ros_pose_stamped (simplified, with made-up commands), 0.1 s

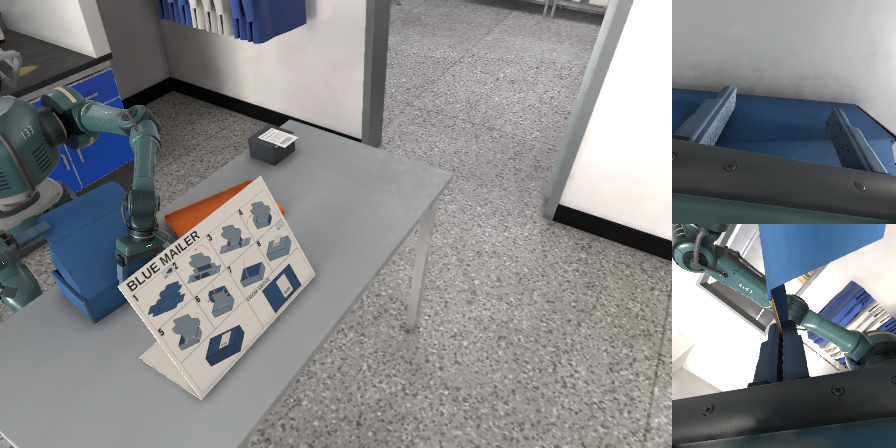R 435 -92 211, 3 100 1, -62 3 -79, 2. L 591 14 56, -1 -30 -95, -3 -95 30, 89. Base. Camera 1485 -365 964, -46 60 -66, 79 61 0
right_pose: {position: {x: 0.4355, y: -0.0917, z: 0.2114}, orientation: {x: -0.661, y: 0.238, z: 0.224, w: 0.676}}
right_gripper: {position: 0.0019}
left_pose: {position: {x: 0.5911, y: 0.0137, z: 0.0561}, orientation: {x: 0.988, y: -0.013, z: -0.003, w: 0.152}}
left_gripper: {position: 0.0895}
base: {forward: 0.0000, left: 0.0000, turn_left: 0.000}

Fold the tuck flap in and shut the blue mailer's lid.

right_pose: {position: {x: 0.4291, y: -0.0916, z: 0.2036}, orientation: {x: -0.682, y: 0.183, z: 0.166, w: 0.688}}
right_gripper: {position: 0.0000}
left_pose: {position: {x: 0.5884, y: 0.0138, z: 0.0551}, orientation: {x: 0.988, y: -0.014, z: -0.004, w: 0.154}}
base: {forward: 0.0000, left: -0.0002, turn_left: 0.000}
